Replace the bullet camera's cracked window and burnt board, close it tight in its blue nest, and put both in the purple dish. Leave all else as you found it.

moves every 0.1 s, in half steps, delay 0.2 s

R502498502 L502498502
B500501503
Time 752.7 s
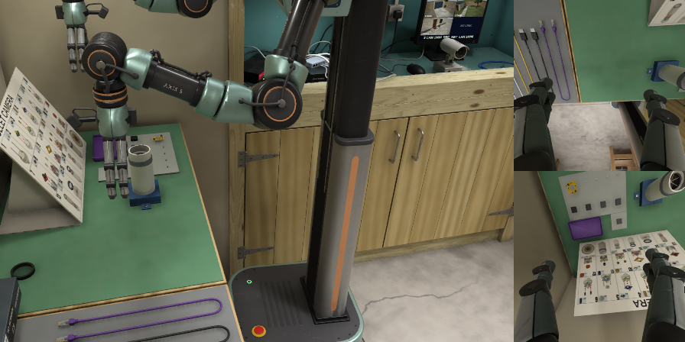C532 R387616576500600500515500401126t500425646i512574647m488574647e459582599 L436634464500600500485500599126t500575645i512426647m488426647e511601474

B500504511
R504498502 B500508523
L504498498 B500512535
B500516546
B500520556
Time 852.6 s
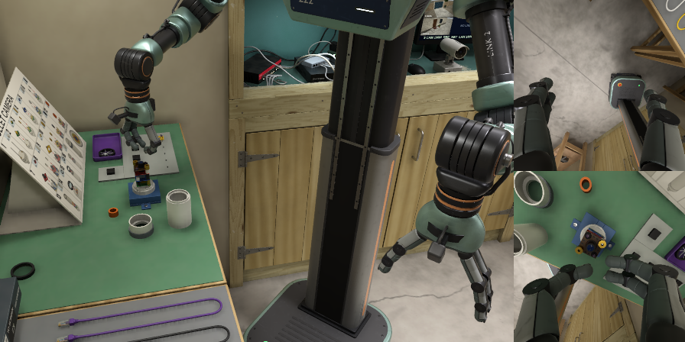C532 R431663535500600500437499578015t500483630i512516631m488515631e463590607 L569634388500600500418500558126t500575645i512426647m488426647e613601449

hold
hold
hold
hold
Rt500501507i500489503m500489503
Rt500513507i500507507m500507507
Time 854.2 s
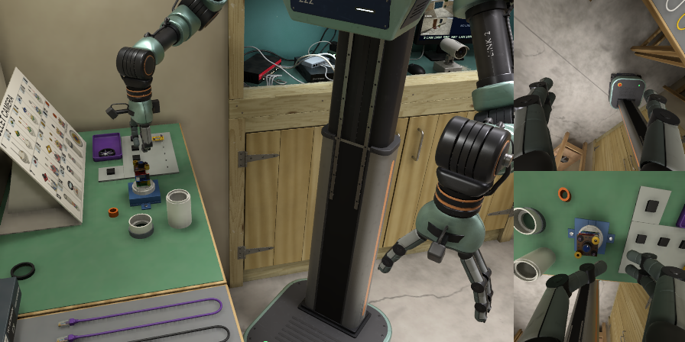C532 R432663535500600500458500591031t500500639i512549646m488549645e463590607 L569634388500600500418500558126t500575645i512426647m488426647e613601449

R500498500t500499501
R490502495
R479506490
R473508489
R473508489
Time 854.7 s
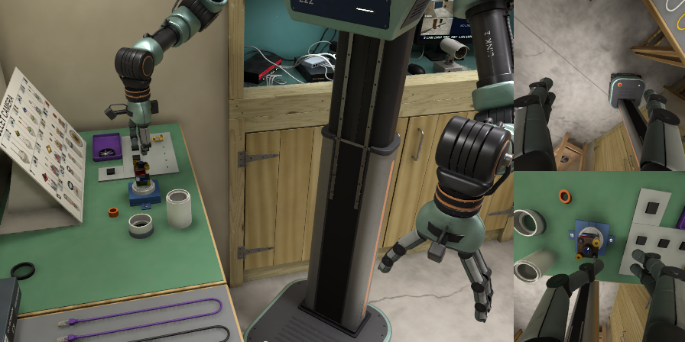C532 R430664534500600500458500591039t500498642i512555647m488554647e463591605 L569634388500600500418500558126t500575645i512426647m488426647e613601449

R481506492
R490504495
R498510500
R502514502
R502510502
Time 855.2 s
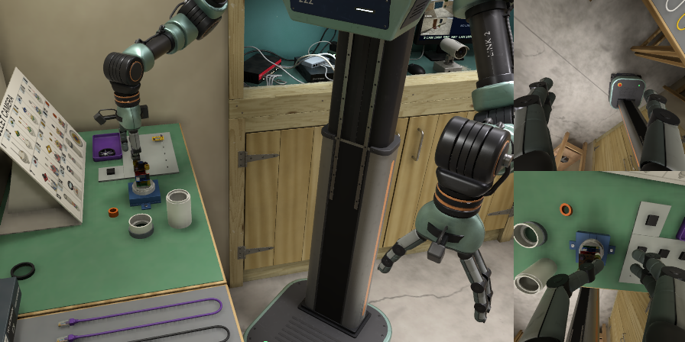C532 R425666532500600500458500591039t500498642i512555647m488554647e464595601 L569634388500600500418500558126t500575645i512426647m488426647e613601449

R500508504500494500500
R500508504500454500500t500497502
R498506504500410500500t500495504
R498506504500386500500t500492505
R496506502500378498500t500490507
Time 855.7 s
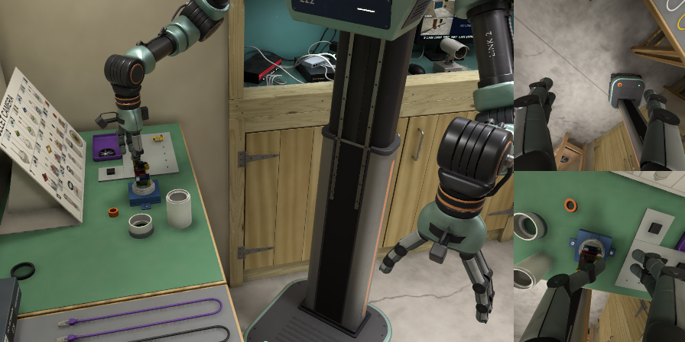C532 R426667532500600500432500574037t500500640i512555647m488554647e464595600 L570634387500600500418500558126t500575645i512426647m488426647e613601449

R498508500500380500500t500488507
R498508500500378500500t500487507
R500510500500380500500t500486506
R502512498500380498500
R504512500500380500500t500488504
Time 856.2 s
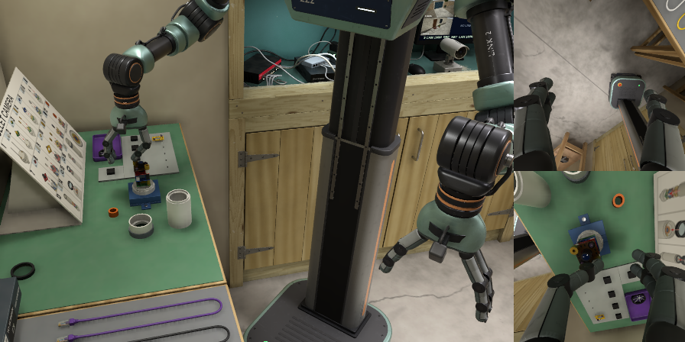C532 R425666531500600500401500486040t500497643i512555647m488554647e464595600 L570634388500600500418500558126t500575645i512426647m488426647e613601448

R506512501500378500500t500490503
R508512503500378500500t500492502
R508512505502378498500t500495501
R507510507502378498500t500497501
R505510507500378500500t500499502
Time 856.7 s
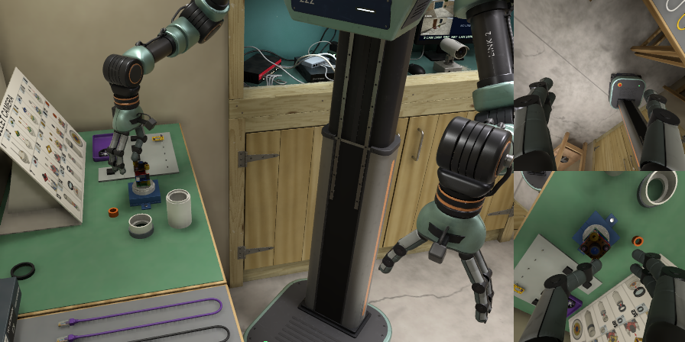C532 R425666530500600500473500404042t500495642i512555647m488554647e465596599 L570634387500600500418500558126t500575645i512426647m488426647e613601449

R505508507500380500500t500500504
R504508504500378500500t500504503
R504508504500380498500t500504503
R504510504500378498500t500500503
R506510503500378498500t500496503
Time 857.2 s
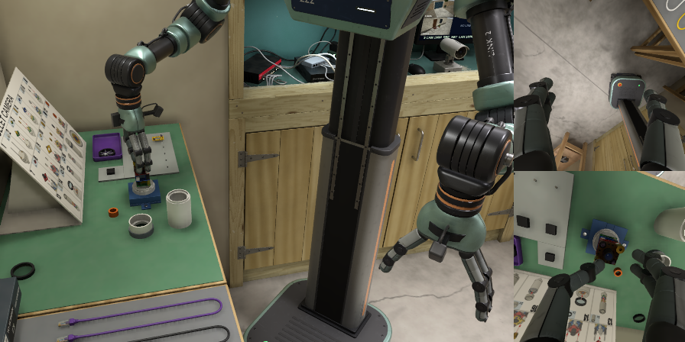C532 R426666531500600500572500431037t500501643i512555647m488554647e465596599 L570633388500600500418500558126t500575645i512426647m488426647e613601449

R508512503500380498500t500491503
R508512505500378500500t500487503
R505512507500380500500t500484502
R501510506500380498500t500483502
R497506506500386498500t500484503
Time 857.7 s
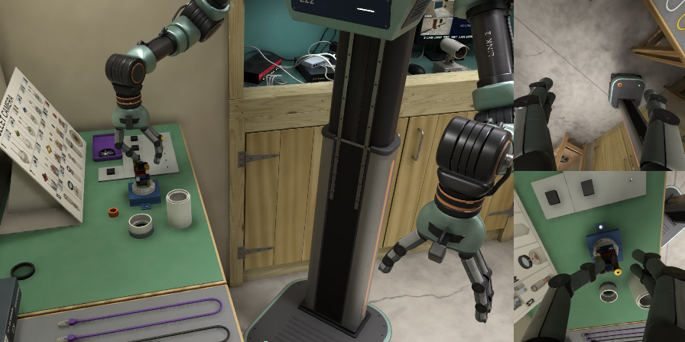C532 R427666532499600500596501529039t500498641i512555647m488554647e465596600 L570634387500600500418500558126t500575645i512426647m488426647e613601448

R498496504500424500500t500487505
R500484500t500495505
R509480493t500498504
R520480486
R530486479
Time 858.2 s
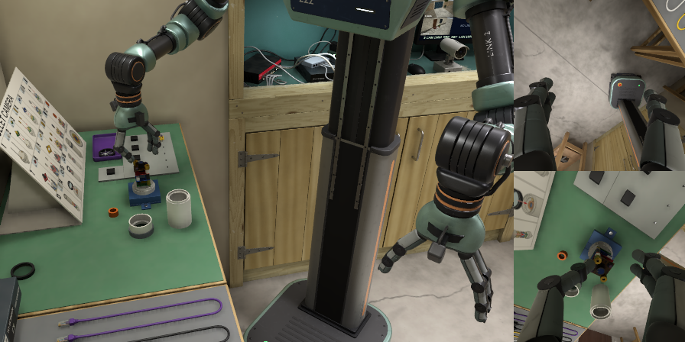C532 R427664531500600500567500574051t500486645i512555647m488554647e464594601 L569634387500600500418500558126t500575645i512426647m488426647e613601448

R530492479
R520496486
R509498495
R500500500
hold
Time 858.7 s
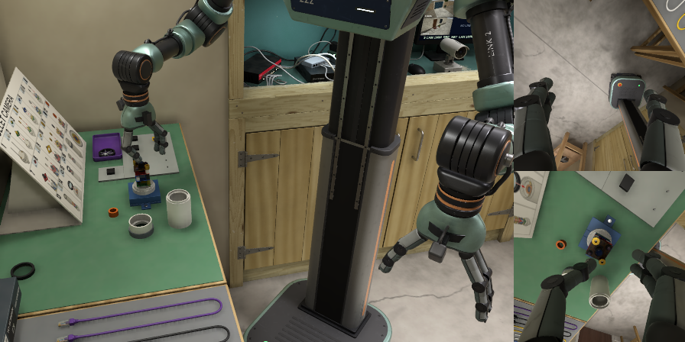C532 R432662527500600500567500574050t500487646i512555647m488554647e467598598 L570634387500600500418500558126t500575645i512426647m488426647e613601449

hold
hold
Rt500504499
Rt500508497
Rt500509497
Rt500507497
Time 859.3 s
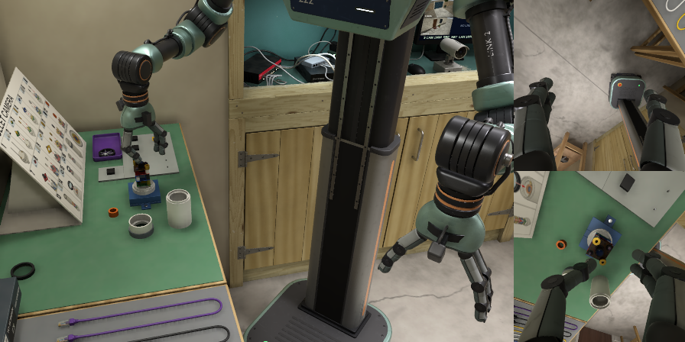C532 R432663527500600500567500574048t500489645i512555647m488554647e467598598 L569634388500600500418500558126t500575645i512426647m488426647e613601449

hold
Rt500502499
hold
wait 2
R487502505500548500500
R475506509500596500500
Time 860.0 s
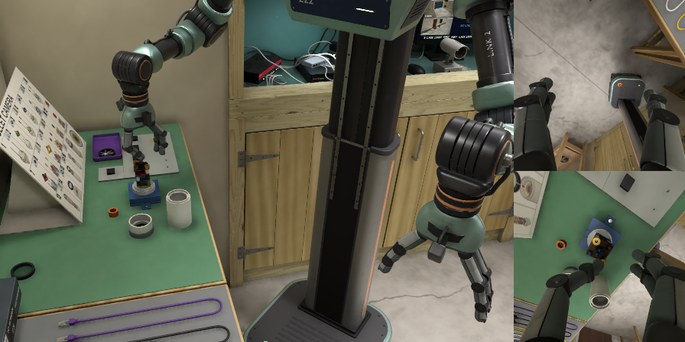C532 R432663527500600500567500574040t500498642i512555647m488554647e467598598 L569634388500600500418500558126t500575645i512426647m488426647e613601449

R474508515500620500500
R482508522500622500500
R492506519498620500500
R497504512500620500500
R500502504500618500500
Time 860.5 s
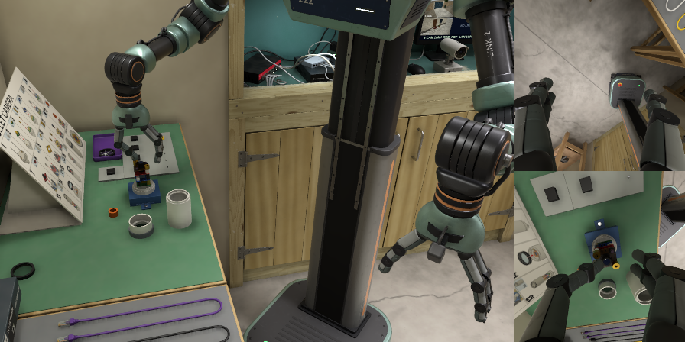C532 R426665531500600500599500487039t500498642i512555647m488554647e464595600 L569634387500600500418500558126t500575645i512426647m488426647e613601449

R500500500500620500500
R500498498500620500500
R500498500500616500500
R498498502500618500500
R498498502500620500500
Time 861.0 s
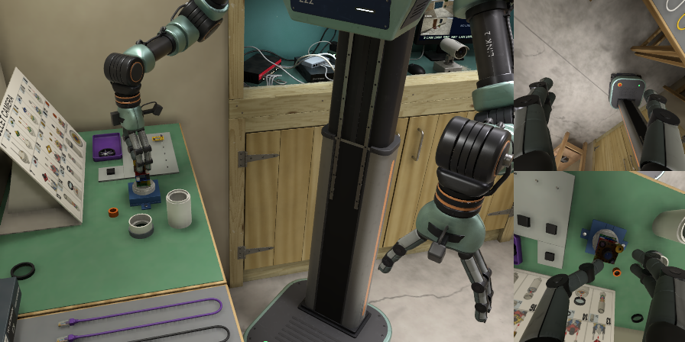C532 R426665531500600500539500408039t500498642i512555647m488554647e464595600 L569634387500600500418500558126t500575645i512426647m488426647e613601449

R498498502500620500500
R500498502500620500500
R500498502500618500500
R500498504500618500500
R498498504500618500500
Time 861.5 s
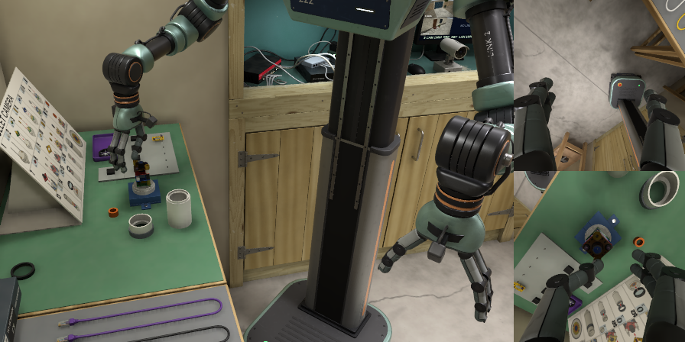C532 R425665531500600500438500421039t500498642i512555647m488554647e464595600 L569634388500600500418500558126t500575645i512426647m488426647e613601449

R499498506500618500500
R502498504500618500500
R502498504500620500500
R502498504500618500500
R504498504500620500500
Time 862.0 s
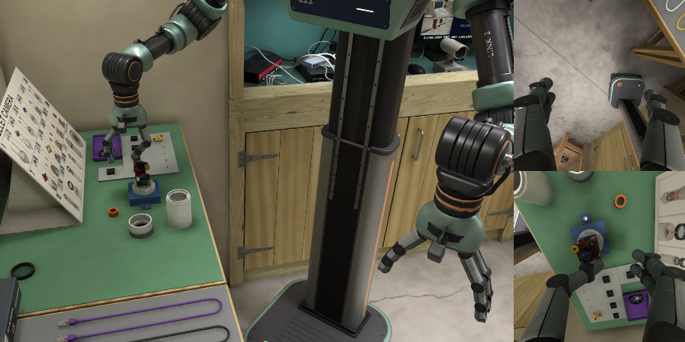C532 R425665531500600500401500514039t500498642i512555647m488554647e463594600 L569634388500600500418500558126t500575645i512426647m488426647e613601449

R504498504500620500500
R504498504500620500500
R504498502500618500500
R506498503500618500500
R506500503500618500500
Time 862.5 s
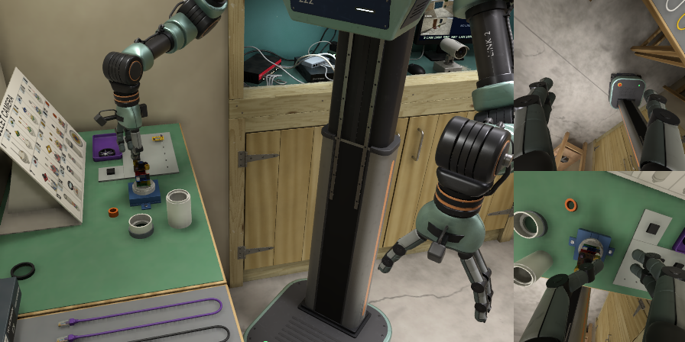C532 R425665532500600500463500593039t500498642i512555647m488554647e463594601 L569634388500600500418500558126t500575645i512426647m488426647e613601449

R504506502500580500500
R504514500500534500500
R502512500500508500500
R502508502500498500500
R502506504502462500500t500496503
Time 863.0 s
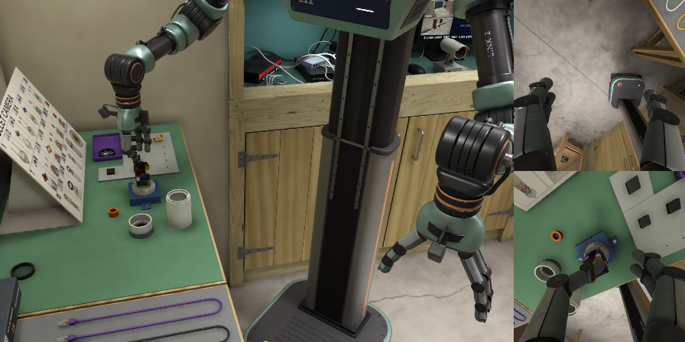C532 R426667532500600499520501598037t500500640i512555647m488554647e464595601 L569634388500600500418500558126t500575645i512426647m488426647e613601449

R499506506502416500500t500494504
R499506506500390500500t500492506
R498506504500380500500t500490507
R498508504500378500500t500489507
R498508502502380500500t500486507
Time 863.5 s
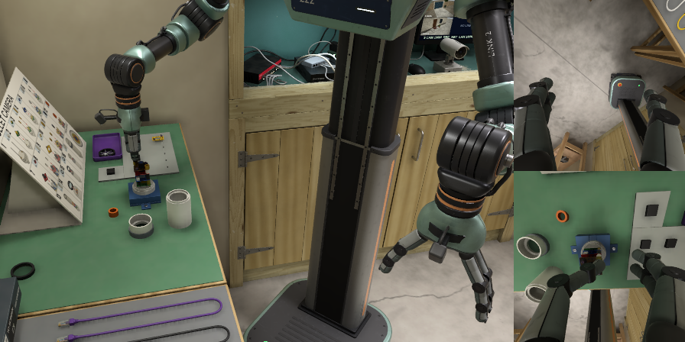C532 R426666532500600499464500593037t500500641i512555647m488554647e464595600 L570634388500600500418500558126t500575645i512426647m488426647e613601449

R498510502502380500500t500485506
R498512500500380498500t500484505
R500512500500380498500
R502510500500382500500t500485504
R504510500500380500500t500487505
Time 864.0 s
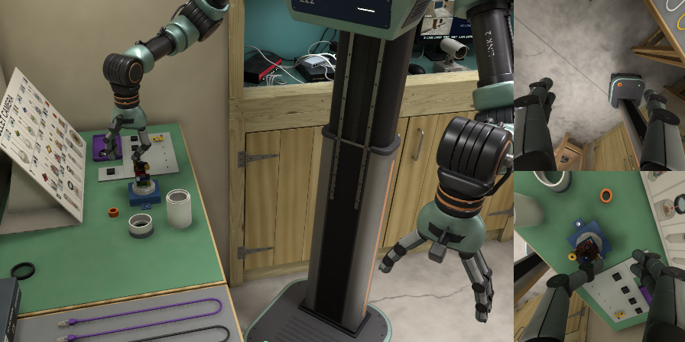C532 R425666531500600500400500504041t500496642i512555647m488554647e464595599 L569634388500600500418500558126t500575645i512426647m488426647e613601448

R506510501500380498500t500490505
R508510503500378498500t500494505
R508510503500378500500t500498504
R506510505500380500500t500501504
R504510504502380500500t500501503
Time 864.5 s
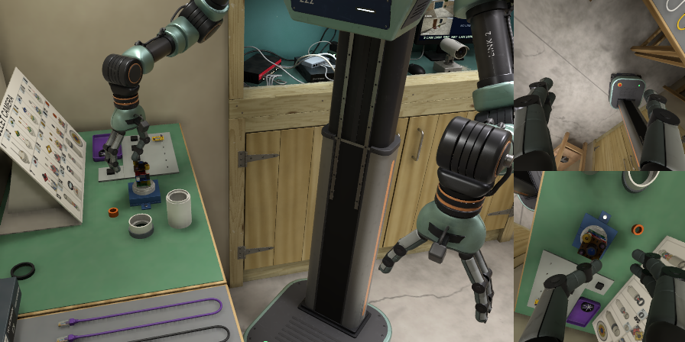C532 R425666530500600499448499415041t500496642i512555647m488554647e464596599 L570634387500600500418500558126t500575645i512426647m488426647e613601449

R504512502502378500500t500500503
R502512500500380498500t500497502
R504512502500378498500t500494501
R504512502500380500500t500492501
R504512502500378500500t500489500
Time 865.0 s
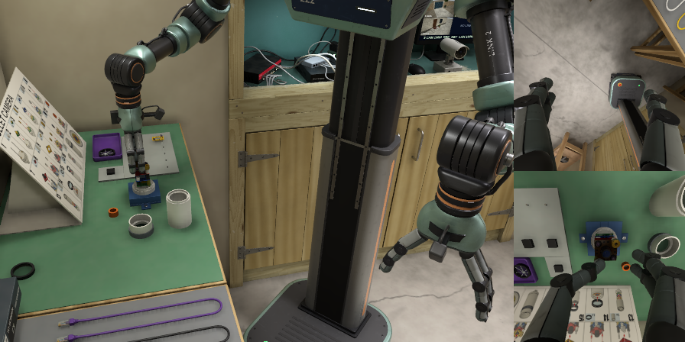C532 R426666531500600500548500412037t500500643i512555647m488554647e465596599 L570634388500600500418500558126t500575645i512426647m488426647e613601448

R502510504500380500500t500488501
R499508506500380500500t500489503
R499506508500378500500t500491506
R499506508500380500500t500499504
R497506506500380500500
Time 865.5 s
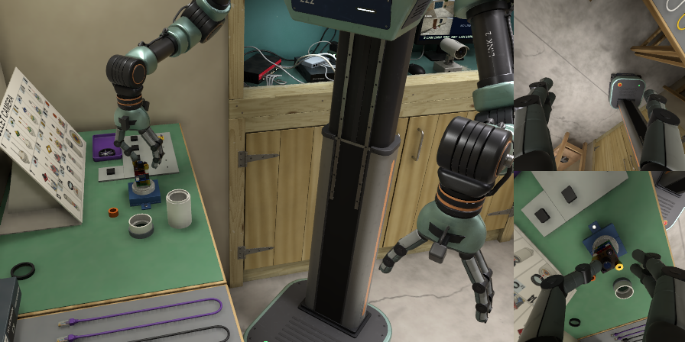C532 R427666531500600500600500499042t500495640i512555647m488554647e465596600 L570634387500600500418500558126t500575645i512426647m488426647e613601448

R497506506500378500500
R498500504500402500500
R500488504500448500500
R502484504500482500500t500496503
Rt500499502
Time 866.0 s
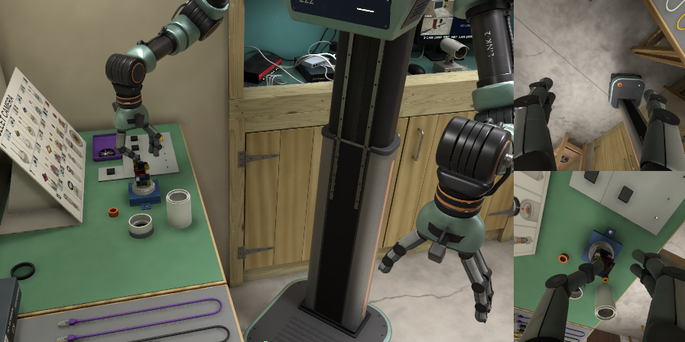C532 R426666532500600499569500573040t500497641i512555647m488554647e464595601 L569634387500600500418500558126t500575645i512426647m488426647e613601448

R502496502
hold
hold
hold
Rt500498501
Rt500502499
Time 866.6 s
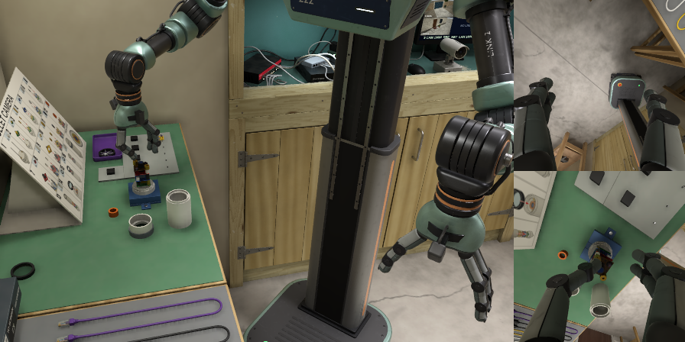C532 R426664532500600500566500575043t500494645i512555647m488554647e463593602 L569634388500600500418500558126t500575645i512426647m488426647e613601448

Rt500503498
Rt500504497
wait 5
R502500500500550500500
R504502498500598500500
R504500498500620500500
R502500498500620500500
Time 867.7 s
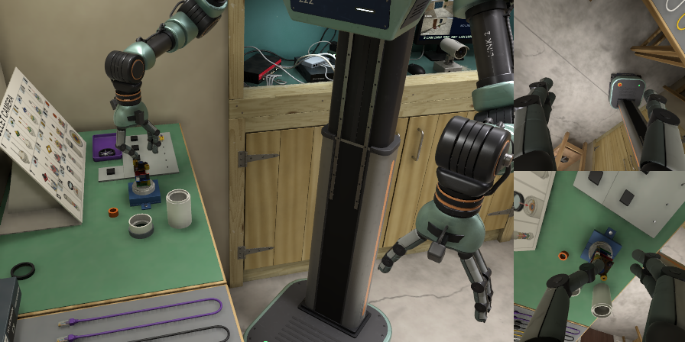C532 R426665532500600500575500567039t500498642i512555647m488554647e463593602 L569634388500600500418500558126t500575645i512426647m488426647e613601449

R500498498500618500500
R500498500500618500500
R500498500500618500500
R500498500500618500500
R500498500500620500500
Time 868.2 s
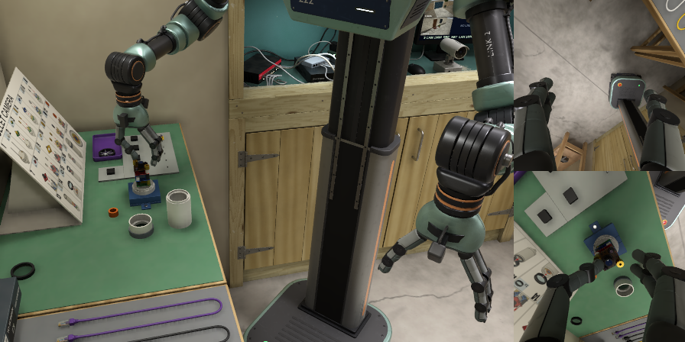C532 R426665531500600500591500458039t500498642i512555647m488554647e464595600 L569634388500600500418500558126t500575645i512426647m488426647e613601449

R500498500500616500500
R498498500500618500500
R498498500498618500500
R498498502498620500500
R498500504500618500500
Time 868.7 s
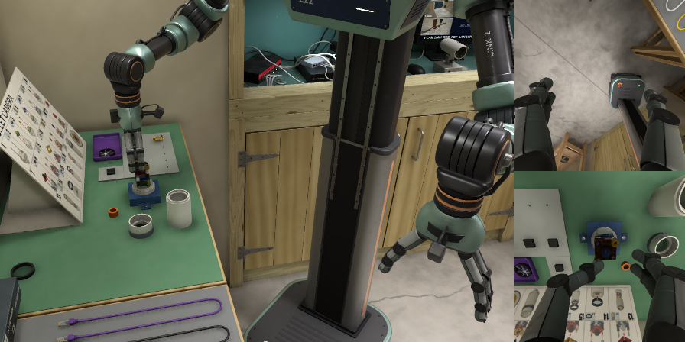C532 R426665531500600500508500400039t500498642i512555647m488554647e464595600 L569634388500600500418500558126t500575645i512426647m488426647e613601449

R498498504500620500500
R500498504500620500500
R502498504500616500500
R502498504500620500500
R500498504500620500500
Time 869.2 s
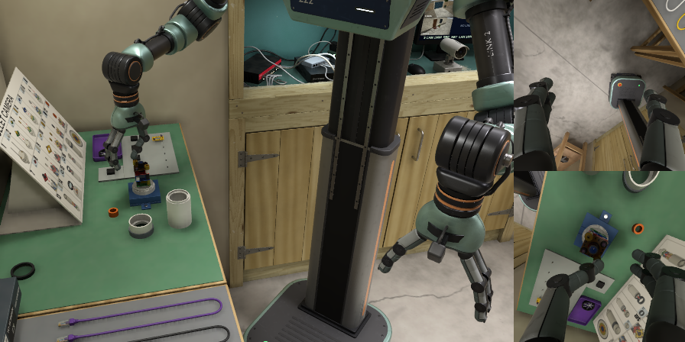C532 R425665531500600500417500444039t500498642i512555647m488554647e463595600 L569634388500600500418500558126t500575645i512426647m488426647e613601449

R502498504500618500500
R502498504500618500500
R504498504500618500500
R504498504500618500500
R504498504500620500500
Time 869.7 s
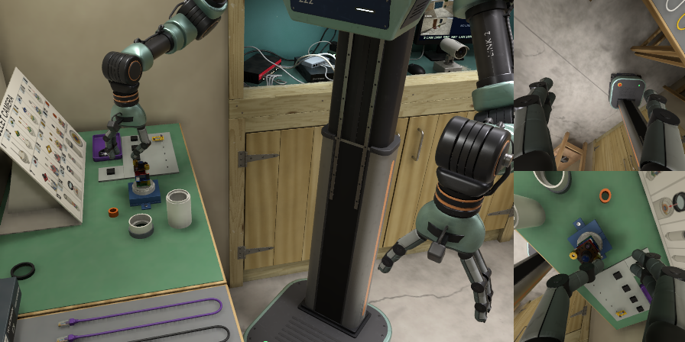C532 R425665532500600500410500544039t500498642i512555647m488554647e463594601 L569634388500600500418500558126t500575645i512426647m488426647e613601449

R504500502500618500500
R506500503500618500500
R506500503500614500500
R504506502500582502500
R502514500500538502500
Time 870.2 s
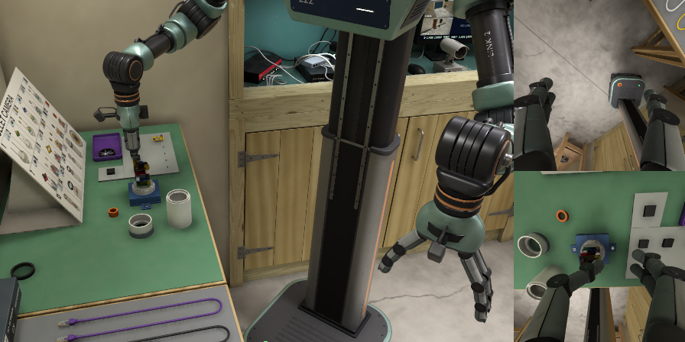C532 R426665532501600500494500600039t500498642i512555647m488554647e463594601 L569634388500600500418500558126t500575645i512426647m488426647e613601449

R504514500
R502508502500498500500
R501506506500462498500t500496503
R499506506502416498500t500493505
R497506506502386500500t500490506
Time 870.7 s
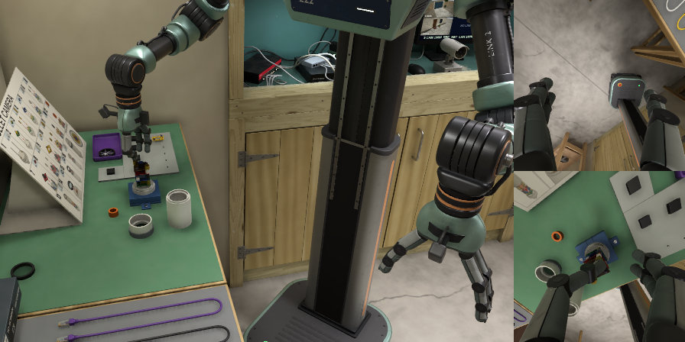C532 R426666532499600499518501598036t500501640i512555647m488554647e464595601 L569634387500600500418500558126t500575645i512426647m488426647e613601449

R498506504500380500500t500488507
R498508504500378500500t500487507
R498508502500378500500t500486507
R498510500500378500500t500485507
R498510500500378500500t500485507
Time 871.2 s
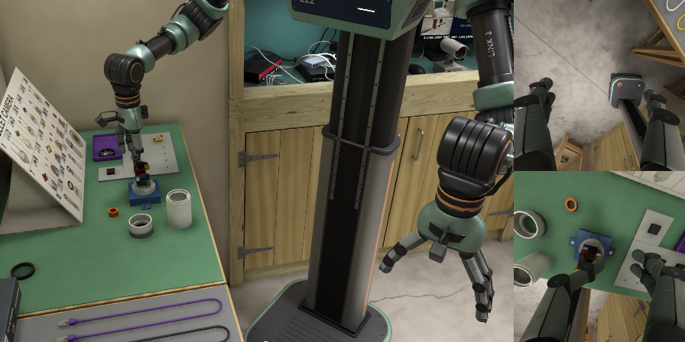C532 R425666532500600500429500570038t500499642i512555647m488554647e464595600 L570634388500600500418500558126t500575645i512426647m488426647e613601449

R500510498500380500500t500485506
R502510498502382500500
R504512498502378498500t500486505
R506512501500378498500t500488504
R506512501500380498500t500490504
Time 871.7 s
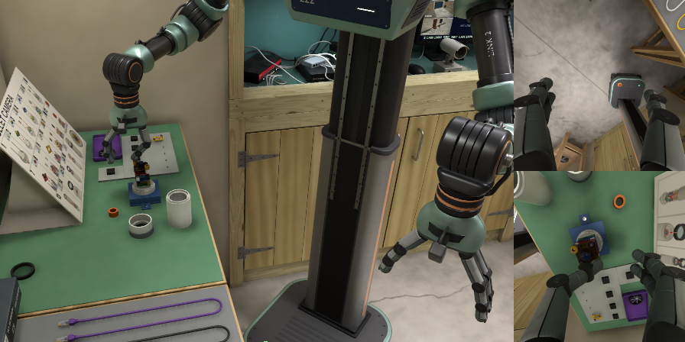C532 R425666531499600500404499473041t500496643i512555647m488554647e464596599 L569634388500600500418500558126t500575645i512426647m488426647e613601448

R508510503500378498500t500492503
R508510505500378498500t500494504
R508510505500378500500t500497504
R506510505500380500500t500498504
R503510506500378500500t500499504
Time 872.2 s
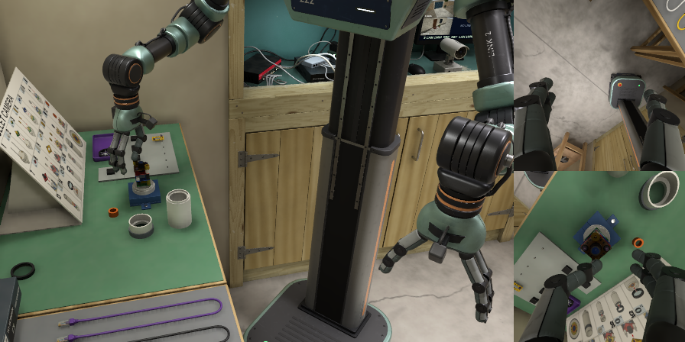C532 R425666530500600500476500403041t500496642i512555647m488554647e464596599 L570634387500600500418500558126t500575645i512426647m488426647e613601449

R504512504500378498500
R504512504500378498500t500497503
R504512502500380500500t500494502
R504512504500378500500t500493502
R504512504500378500500t500490501
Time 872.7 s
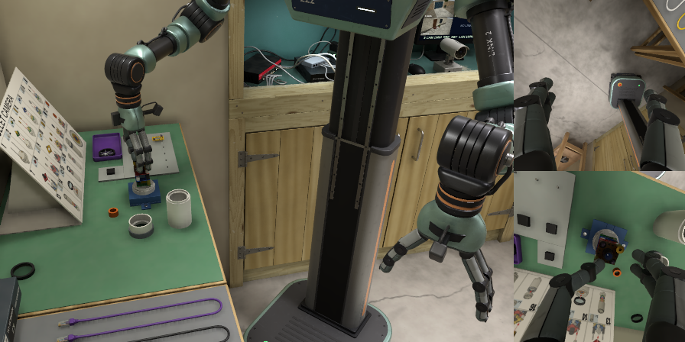C532 R426666531500600500572500431038t500499643i512555647m488554647e464596600 L570634388500600500418500558126t500575645i512426647m488426647e613601448

R502510504500378498500t500489502
R502510504500380500500t500488503
R499508506500380500500t500489505
R497506506500378500500t500491506
R498500504500404500500t500497505
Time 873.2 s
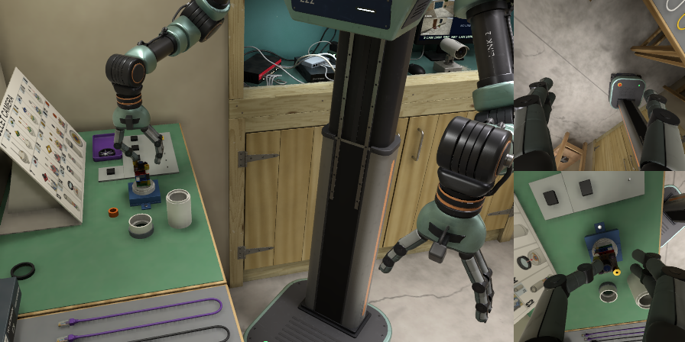C532 R427666532500600500596500529041t500496640i512555647m488554647e465595600 L570634388500600500418500558126t500575645i512426647m488426647e613601448

R498490502500448500500t500501504
R500486500t500503503
hold
Rt500502499
Rt500500498
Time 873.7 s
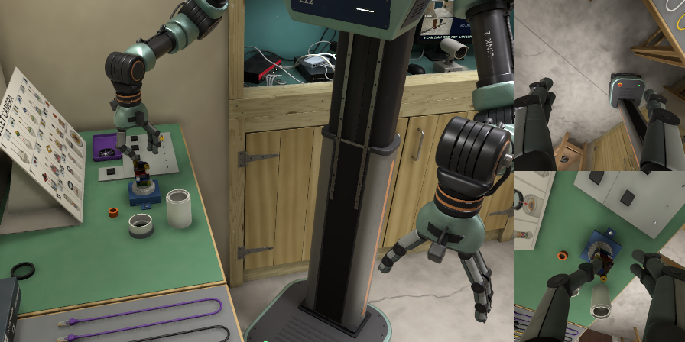C532 R426664532500600500567500574040t500497644i512555647m488554647e463594601 L569634387500600500418500558126t500575645i512426647m488426647e613601448

R502496502t500499498
R502498502500526500500
R502502500500572500500
R502502498500608500500
R502500498500618500500
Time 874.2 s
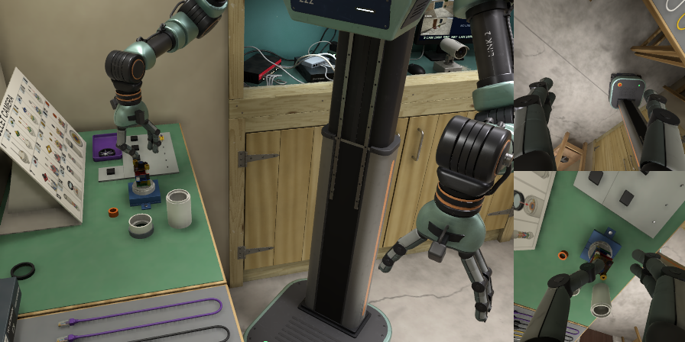C532 R426664532500600500576500565039t500498642i512555647m488554647e463594601 L569634388500600500418500558126t500575645i512426647m488426647e613601448

R502500498500620500500
R502500500500620500500
R500498500500620500500
R498498500500618500500
R498498498500620500500
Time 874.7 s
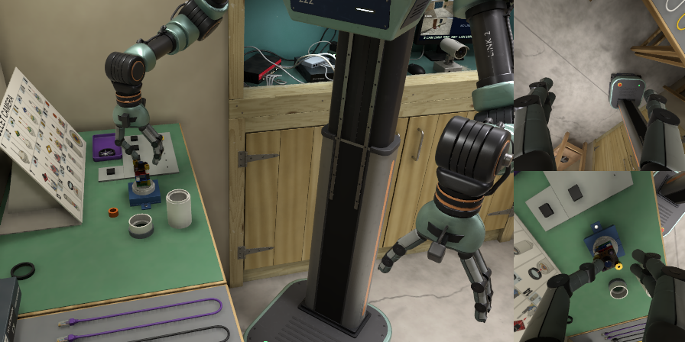C532 R427665531500600500597500477039t500498642i512555647m488554647e464595601 L569634388500600500418500558126t500575645i512426647m488426647e613601448

R498498498500620500500
R498498500500618500500
R500498502500620500500
R500498502500620502500
R498498502500618502500
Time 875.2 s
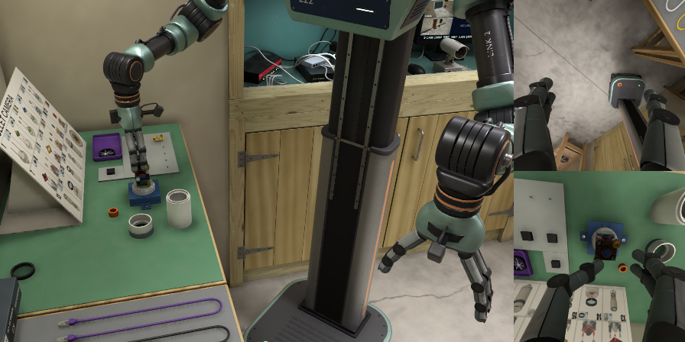C532 R426665531501600500518500402039t500498642i512555647m488554647e464595600 L569634388500600500418500558126t500575645i512426647m488426647e613601449

R498498502500618500500
R498498504498618500500
R500498504500616500500
R502498504500618500500
R502498504500618500500
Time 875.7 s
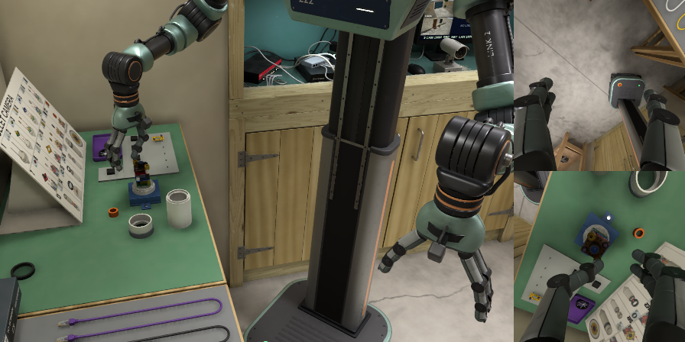C532 R425665531500600500423500436039t500498642i512555647m488554647e463595600 L569634388500600500418500558126t500575645i512426647m488426647e613601449

R501500506500618500500
R502500504500618500500
R502498504500620500500
R504498504500618500500
R504498504500618500500
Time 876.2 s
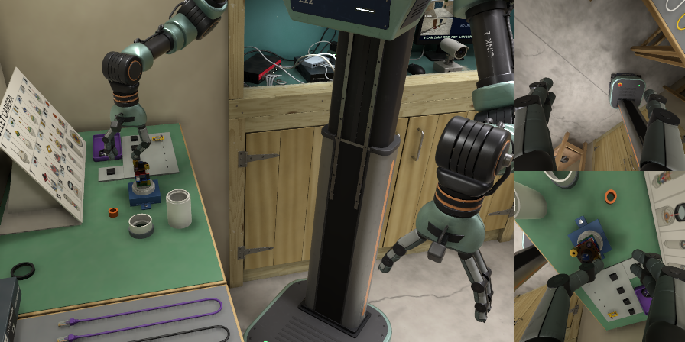C532 R425665532500600500406500535039t500498642i512555647m488554647e463594601 L569634388500600500418500558126t500575645i512426647m488426647e613601449

R506498503500620502500
R504498502500618502500
R506498503500618500500
R504502502500602500500
R504512502500558500500
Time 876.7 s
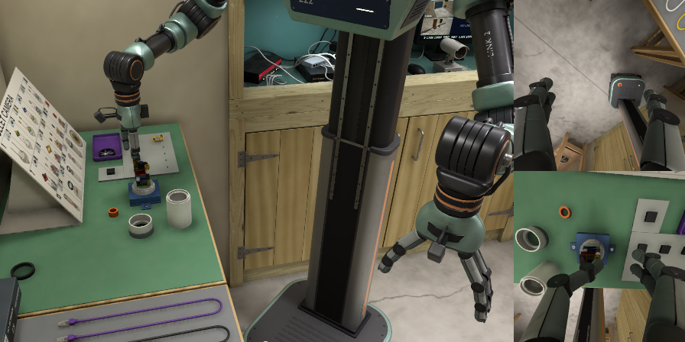C532 R425665532500600500484500599039t500498642i512555647m488554647e463594601 L569634388500600500418500558126t500575645i512426647m488426647e613601449

R502516500
R502510500
R502508504500482500500t500497501
R499508506500438500500t500495503
R499508506500400500500t500493504
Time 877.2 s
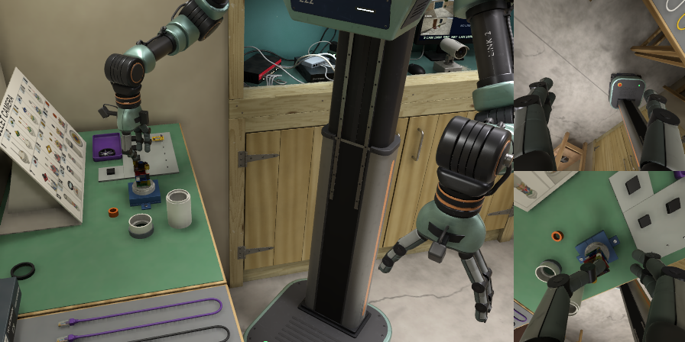C532 R426666532500600500520500598037t500500640i512555647m488554647e464595601 L570634387500600500418500558126t500575645i512426647m488426647e613601449

R497506506502382500500t500490505
R497506506502380500500t500487507
R498508502500380498500t500487507
R498508500500378498500
R498508500500378500500
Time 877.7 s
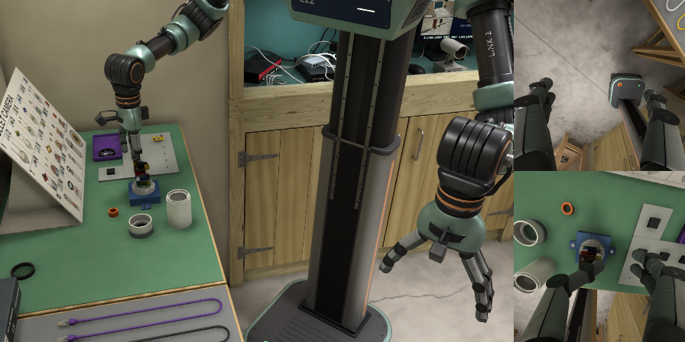C532 R425666532500600500437500577039t500498641i512555647m488554647e464595600 L570634388500600500418500558126t500575645i512426647m488426647e613601449

R500510500500380500500
R502510498500378500500t500489506
R502510498500380500500t500490506
R502510500500378500500
R504512500500380498500t500491505
